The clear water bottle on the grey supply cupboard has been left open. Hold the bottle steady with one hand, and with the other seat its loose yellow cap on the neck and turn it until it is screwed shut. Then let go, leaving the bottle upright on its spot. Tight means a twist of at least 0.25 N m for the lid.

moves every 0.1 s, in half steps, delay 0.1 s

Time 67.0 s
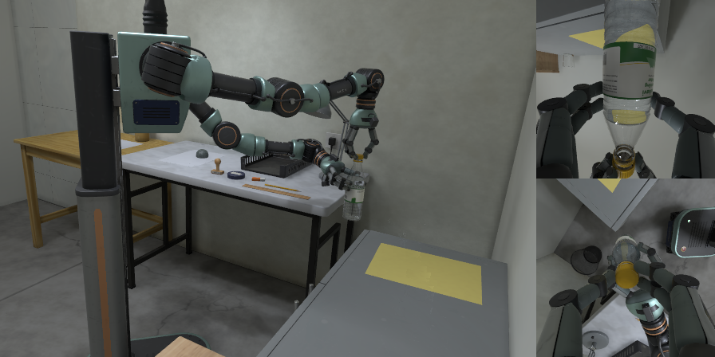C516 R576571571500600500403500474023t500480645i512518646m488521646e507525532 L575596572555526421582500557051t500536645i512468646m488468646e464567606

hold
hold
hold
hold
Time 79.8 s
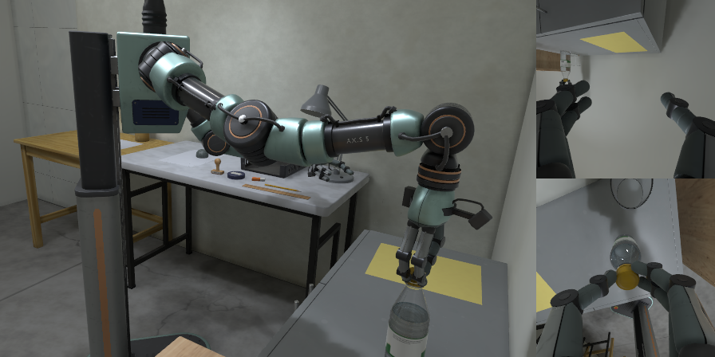C516 R562579397499600501429500429020t500481644i512515646m488521646e493532434 L563593587555526420582500557090t500554646i512447647m488448647e454575614

R496498502500502500500t500509497i500496499m500489497
Rt500499500i500499500m500499500
Rt500498500i500502500m500501500
Rt500498500i500503500m500503500
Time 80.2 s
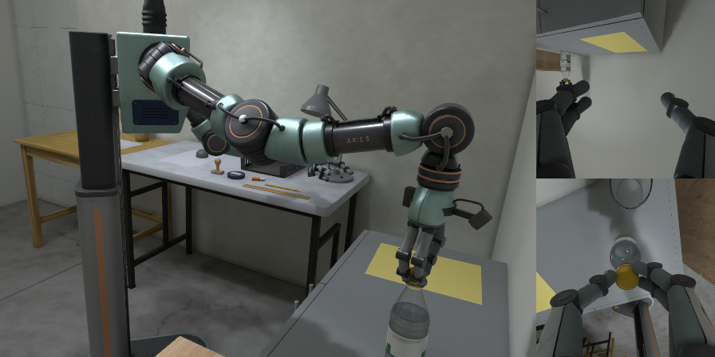C516 R562579397499600501429500430021t500480645i512515646m488522647e493532434 L563593587555526420582500557090t500554646i512447647m488448647e454575614

Rt500498500i500504500m500504500
Rt500493500i500512500m500507500
Rt500492500
Rt500492500m500502500
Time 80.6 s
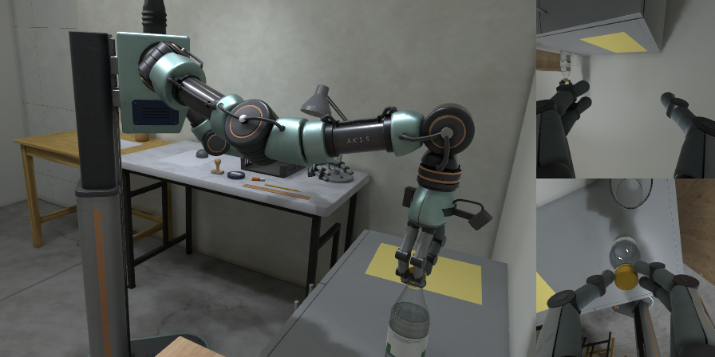C516 R562579397499600501429500430029t500476645i512520646m488526647e493532434 L563593587555526420582500557090t500554646i512447647m488448647e454575614

Rt500494500
Rt500499501
R496488502t500492501i500510501m500509500
R494474501t500488500i500515500m500515500
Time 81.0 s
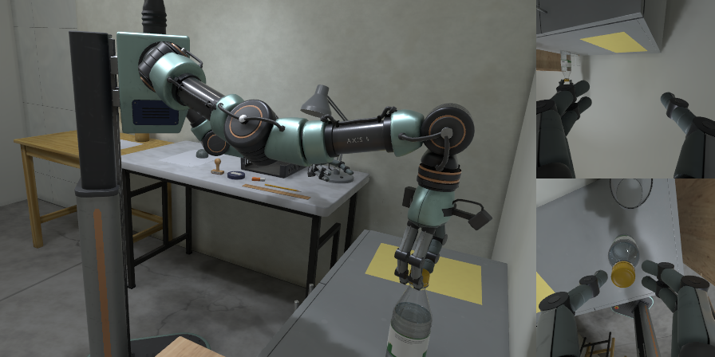C516 R562579397499600501429500430043t500468645i512528646m488528647e493532434 L563593587555526420582500557090t500554646i512447647m488448647e454575614

R489454505
R482440512
R475434517498500496500t500497500
R468436519494500491500
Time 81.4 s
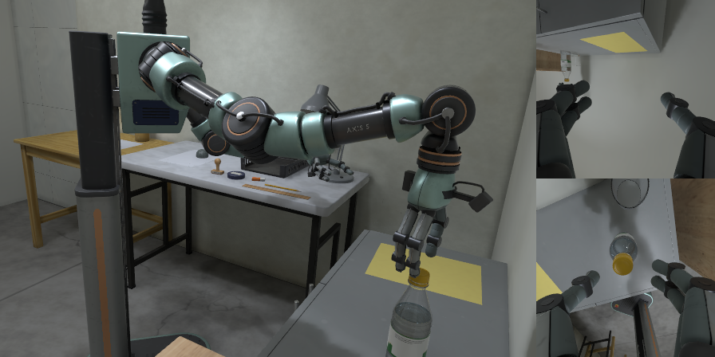C516 R561570398499600501429500430067t500457645i512542646m488542647e492530432 L563593587555526420582500557090t500554646i512447647m488448647e454575614

R464444522492500487500
R468458519492500487500
R477472516493500488500
R487484513496500492500
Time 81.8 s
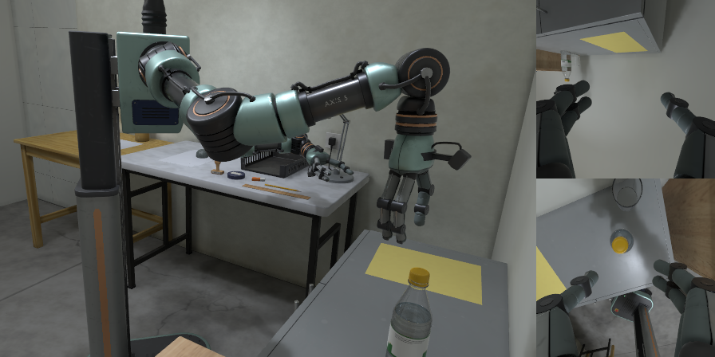C516 R555559402507600494429501430070t500456645i512543646m488543647e477525420 L563592587554526420583500557090t500554646i512447647m488448647e454575614

R494492508
hold
R497498501
hold
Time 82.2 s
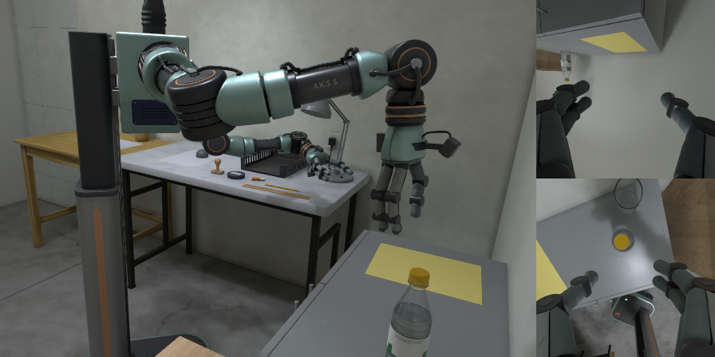C516 R555557404510599492429501430070t500456645i512543646m488543647e472518417 L563593587555526420582500557090t500554646i512447647m488448647e454575614

hold
hold
hold
R495498504
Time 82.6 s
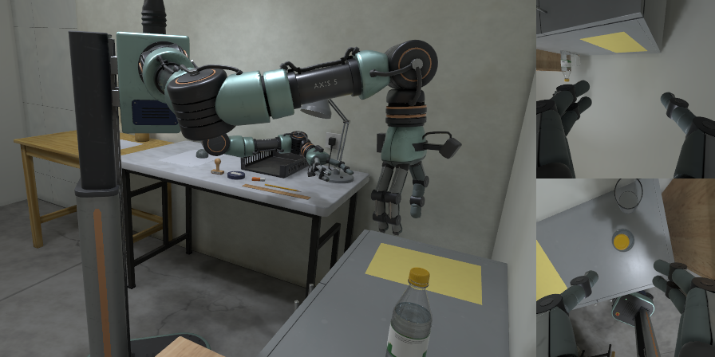C516 R554557403510599492429502430070t500456645i512543646m488543647e471518417 L563592587555526420582500557090t500554646i512447647m488448647e454575614

hold
R493498503
hold
hold
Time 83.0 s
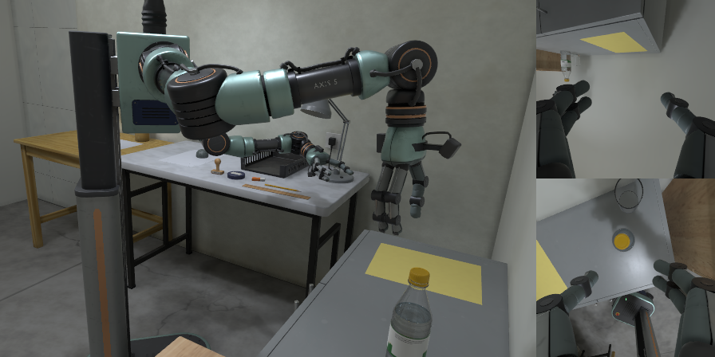C516 R554558404510599492429502430070t500456645i512543646m488543647e471517416 L563593587555526420582500557090t500554646i512447647m488448647e454575614

hold
hold
hold
hold
